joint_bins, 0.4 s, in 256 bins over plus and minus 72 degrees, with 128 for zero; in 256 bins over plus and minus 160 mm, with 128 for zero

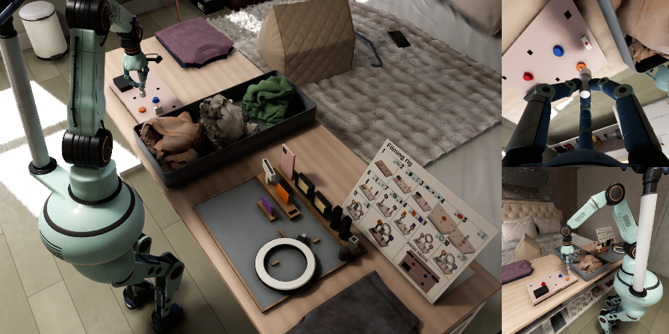R joints -32 17 108 -6 48 -152, 375 245 982, 0 1 -100, -99 -13 0, 12, tips 0 -15 146, 12 7 146, -11 7 146. Torso joints 266. Base. Camera -498 -999 2098, 53 42 -74, 62 -78 -1

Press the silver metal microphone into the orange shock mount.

125 139 128 127 118 124 0 128 128 128 128 128 128 128 128 128 128 128 128 128
